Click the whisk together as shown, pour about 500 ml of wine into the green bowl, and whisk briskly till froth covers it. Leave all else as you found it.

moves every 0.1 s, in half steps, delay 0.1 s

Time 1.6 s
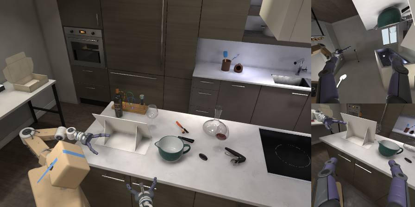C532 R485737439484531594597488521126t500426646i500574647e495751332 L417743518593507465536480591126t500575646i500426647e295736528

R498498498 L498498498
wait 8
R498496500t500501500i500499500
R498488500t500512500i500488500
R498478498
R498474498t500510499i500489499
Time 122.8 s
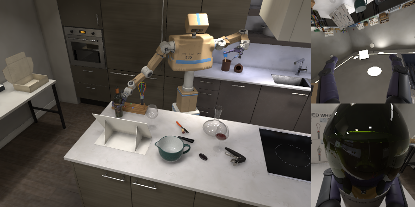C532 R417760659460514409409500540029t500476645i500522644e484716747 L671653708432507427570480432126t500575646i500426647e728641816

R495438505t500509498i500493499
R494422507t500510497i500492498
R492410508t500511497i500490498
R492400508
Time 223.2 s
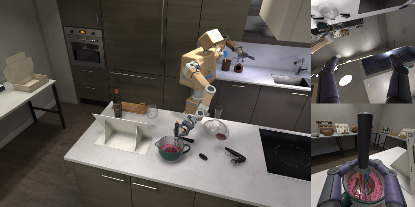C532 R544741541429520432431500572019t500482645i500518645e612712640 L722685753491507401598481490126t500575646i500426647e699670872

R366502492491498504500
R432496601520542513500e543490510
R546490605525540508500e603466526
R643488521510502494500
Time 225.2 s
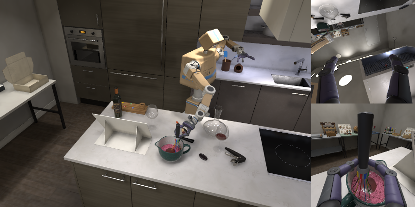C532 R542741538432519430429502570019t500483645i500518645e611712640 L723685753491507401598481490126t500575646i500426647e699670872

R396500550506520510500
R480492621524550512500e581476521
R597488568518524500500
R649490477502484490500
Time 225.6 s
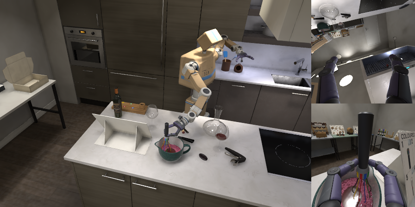C532 R527742547422519441439496579019t500483645i500518645e605715638 L721684752491507401597480490126t500575646i500426647e698670872

R537498420484466490500
R385504412472466496500
R364502491491498504500
R434496602520542513500
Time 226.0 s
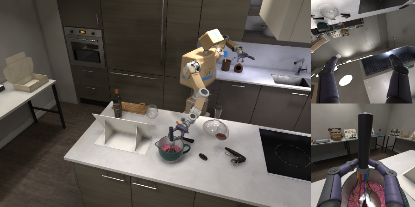C532 R527742533435514425425506566019t500483645i500518645e598716636 L721684752491507401597480490126t500575646i500426647e698670872

R539488605525542508500
R630488524509504496500e583462523
R605492463496484491500e529478507
R494500466492490498500e474504490
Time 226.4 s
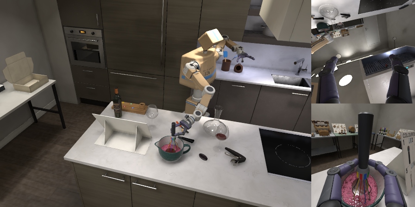C532 R541741544426521435434498575019t500482645i500518645e611712640 L722685753491507401598481490126t500575646i500426647e699670872

R425500489493500503500e454518485
R447498500e473512492
R487496503e494504499
Re498500500
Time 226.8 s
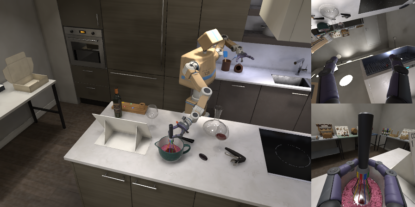C532 R532742540427518434433500574019t500483645i500518645e606714638 L720684752491507401597480490126t500575646i500426647e698670872

hold
hold
hold
R477496530503510505500
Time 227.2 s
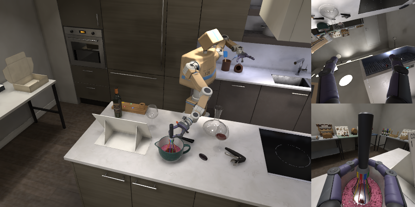C532 R533742541427518434433500574019t500483645i500518645e605714638 L721684752491507401597480490126t500575646i500426647e698670872

R475496548507516506500
R549496519507500497500
R613496473500482490500
R527496436485470493500
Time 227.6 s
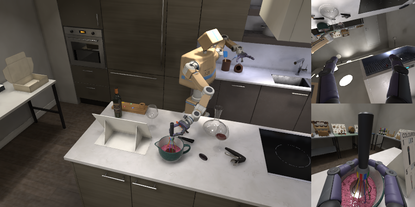C532 R538742544426520436434498575019t500483645i500518645e610713640 L721684752491507401597480490126t500575646i500426647e698670872

R396500419474466498500
R370500486488496506500
R429498593516540510500e537490510
R530492611525544508500e601466525
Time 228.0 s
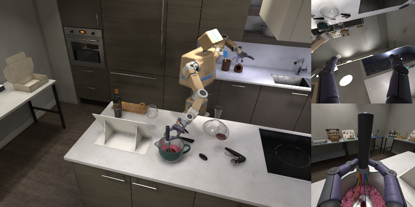C532 R524743537431514429429503570019t500483645i500518645e596718636 L720684752491507401597480490126t500575646i500426647e698670872

R635488529512506494500
R619494447494474488500
R480500409479464493500
R364504430478474499500
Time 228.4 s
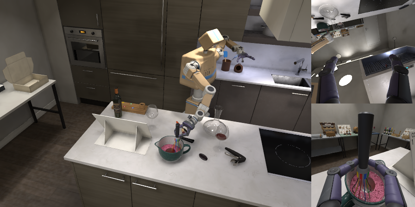C532 R542741539431519430429501570019t500482645i500518645e612713640 L723685753491507401598481490126t500575646i500426647e699670872

R387500527501512506500
R462494619522548511500
R576488587519532504500
R656488493504492491500
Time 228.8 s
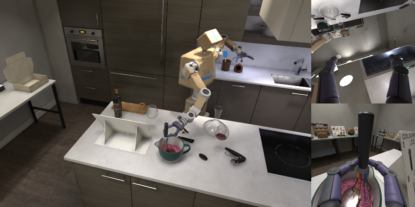C532 R526742547422517440438496579019t500483645i500518645e604716638 L720684752491507401597480490126t500575646i500426647e698670872

R568496427488470489500
R415502407474464496500e376532459
R358504465485486503500
R416498573512530509500
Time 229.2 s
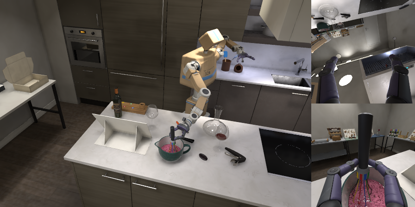C532 R530742533435514425425506566019t500483645i500518645e600716637 L721684752491507401597480490126t500575646i500426647e698670872

R507492621526548510500
R618488550515516499500
R635490459496480489500
R510500414482464490500
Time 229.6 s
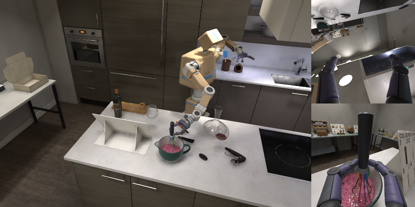C532 R540742545426520436435497576019t500483645i500518645e611714640 L722685753491507401598481490126t500575646i500426647e699670872

R373504419474468498500
R373502506494504507500
R442496610520546511500e555484513
R555488599523538505500e601466525
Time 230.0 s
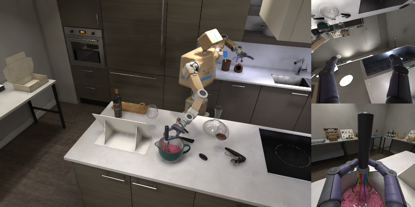C532 R524743539429515431430502572019t500483645i500518645e597718636 L719684752491507401597480490126t500575646i500426647e698670872

R650488510510498492500e584462527
R592494437490472490500e504490499
R442502411477464495500e399532467
R358504447479480501500e375540465
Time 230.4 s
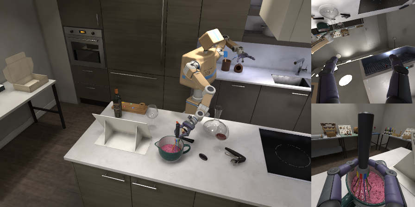C532 R541741539431518430429502570019t500483645i500518645e611713640 L723685753491507401598481490126t500575646i500426647e699670872

R395500548504520509500
R487494620526548512500
R595488571520526501500
R649490477500486490500
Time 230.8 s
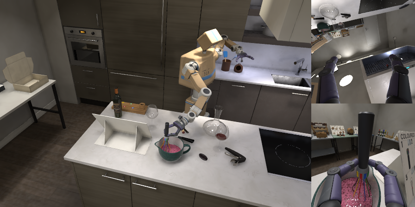C532 R528742548422518440439495579019t500483645i500518645e605715638 L721684752491507401597480490126t500575646i500426647e698670872

R536498422484466490500
R387504412474466496500
R366502486489496504500
R429496595516538512500
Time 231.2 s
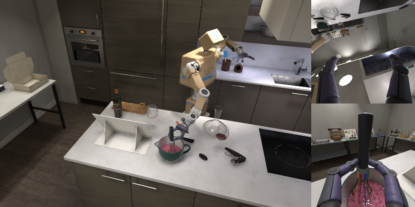C532 R528742533435514425425506566019t500483645i500518645e599717637 L721684752491507401597480490126t500575646i500426647e698670872

R531490614526544510500e601470525
R632488532513508497500e589460524
R616494449494476488500
R473500414479466493500
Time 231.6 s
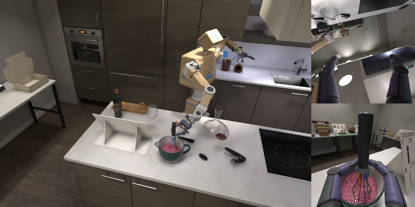C532 R542741544427520435433498574019t500482645i500518645e612713641 L722685753491507401598481490126t500575646i500426647e699670872

R364504432478474499500
R383500527501512506500
R460494620524548512500
R568488587519532504500
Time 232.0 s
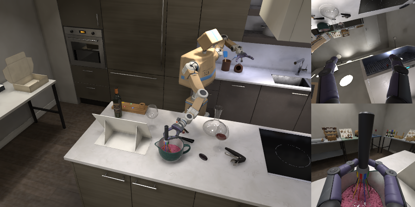C532 R524743540428516432431501573019t500483645i500518645e598717636 L719684752491507401597480490126t500575646i500426647e698670872

R641490495504494493500
R575496458495484493500
R459498474494494501500
R422500492495502503500
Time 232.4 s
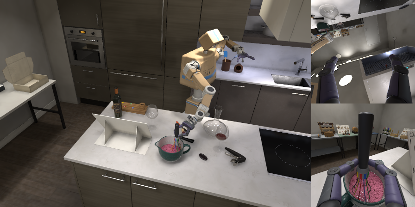C532 R540742542427519434433499574019t500483645i500518645e611713640 L722685752491507401598481490126t500575646i500426647e699670872

R457498500
hold
hold
hold
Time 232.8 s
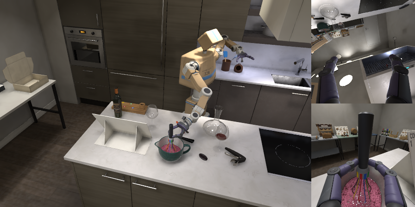C532 R533742541427517434433500574019t500483645i500518645e606715638 L721684752491507401597480490126t500575646i500426647e698670872

hold
R495488503
R497478503
R499462504e513478497
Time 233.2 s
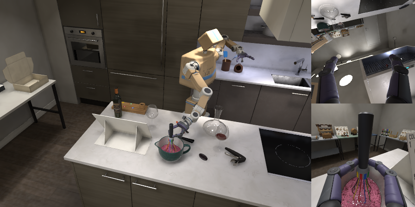C532 R532741541427517434433500575019t500483645i500518645e606715638 L721684752491507401597480490126t500575646i500426647e698670872

R502450502498498502500e515472495
R501440504
R499436504
R497430503
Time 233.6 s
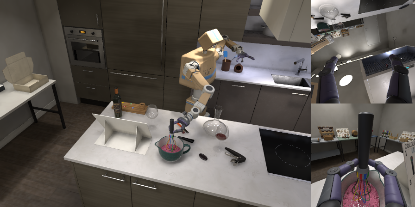C532 R533730542427516434433500574019t500483645i500518645e609709638 L721684752491507401597480490126t500575646i500426647e698670872

R498426502
R499428504500502500500
R498432508503502503500
R490438524514504509500
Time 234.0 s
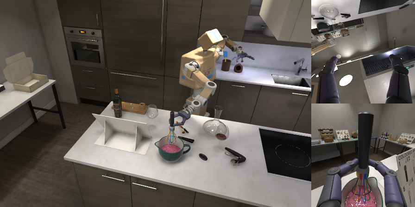C532 R532716542427517434433500574019t500483645i500518645e612701637 L721684752491507401597480490126t500575646i500426647e698670872

R482448541527508518500
R472460561541514528500
R466472576551516536500
R466476585555518537500
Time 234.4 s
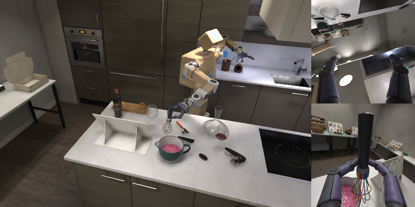C532 R528706552420519444441471575019t500483645i500518645e615696638 L721684752491507401597480490126t500575646i500426647e698670872

R469478591559518536500
R472480594561518530500e519514517
R475482599563520529500e517512514
R477484599566520525500
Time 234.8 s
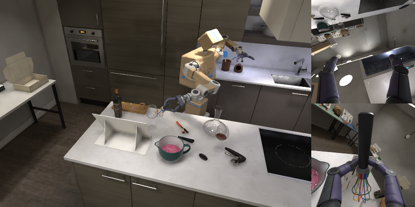C532 R522702572409518462462429559019t500482645i500518645e619700641 L721684752491507401597480490126t500575646i500426647e698670872

R479484600566520523500
R479488602567520520500
R479494602568520516500
R479498602571522512500
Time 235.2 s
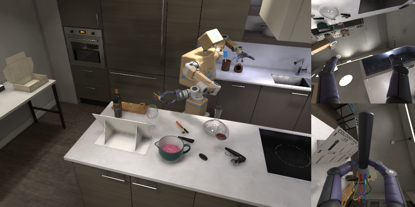C532 R518700594403516484481404520019t500482645i500518645e622705644 L721684752491507401597480490126t500575646i500426647e699670872

R477500599570522510500
R477504599570522506500
R479506592563522502500
R486504560541516501500
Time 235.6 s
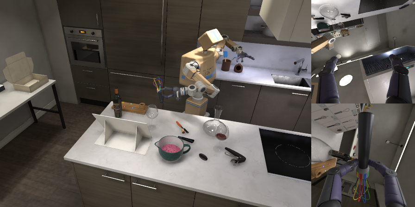C532 R514700615401513505486405472019t500482645i500518645e621712646 L721684752491507401597480490126t500575646i500426647e699670872

R492502525516508500500
hold
hold
hold
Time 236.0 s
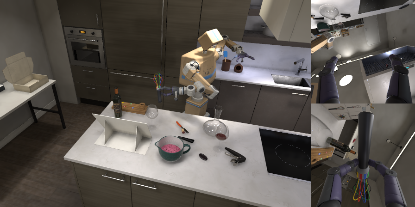C532 R513701620401512512484409462019t500482645i500518645e619715646 L721684752491507401597480490126t500575646i500426647e699670872

hold
hold
R498498500
hold
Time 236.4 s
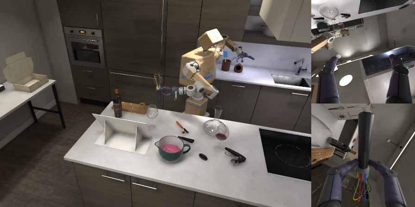C532 R513701620401512512484409462019t500482645i500518645e619715646 L721684752491507401597480490126t500575646i500426647e699670872

hold
hold
R491506541530508497500
R481514582557518493500e490526506
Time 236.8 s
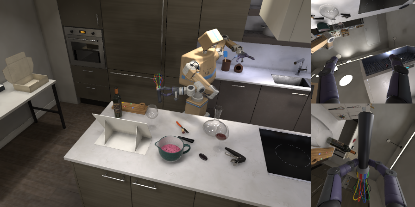C532 R512701621402512513484410459019t500482645i500518645e619715646 L721684752491507401597480490126t500575646i500426647e699670872

R478518597566522490500
R480520598566522489500
R480522598565524484500
R478524596564526480500
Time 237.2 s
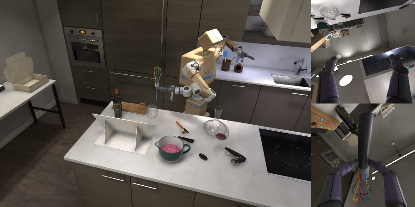C532 R508706642406508533469441425019t500482645i500518645e616722648 L721684752491507401597480490126t500575646i500426647e699670872

R479528594563526477500
R477530593559526477500
R471534584550522481500
R465540574538518486500
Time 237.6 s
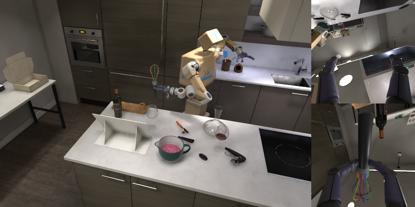C532 R504712662415503553448485416019t500483645i500518645e609731650 L721684752491507401597480490126t500575646i500426647e699670872

R456548558524510493500
R450554546513504499500
R447556541505500503500
R446558539501500504500
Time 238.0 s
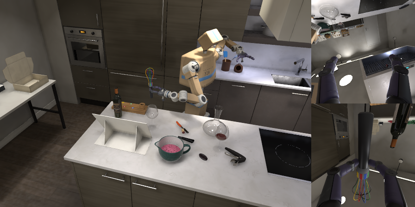C532 R495723675419496558442501419019t500483645i500518645e600741655 L721684752491507401597480490126t500575646i500426647e699670872

R444558536501500504500
R444558536501498504500
R446558537501498504500
R451556534502498502500
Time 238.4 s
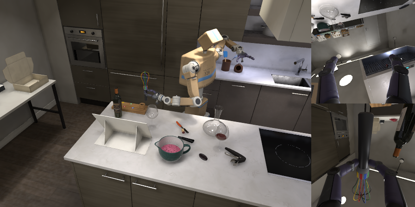C532 R483736683419491558442500419019t500483645i500518645e591748661 L721684752491507401597480490126t500575646i500426647e699670872

R461550528502500502500
R473542518
R486528509
R495516503
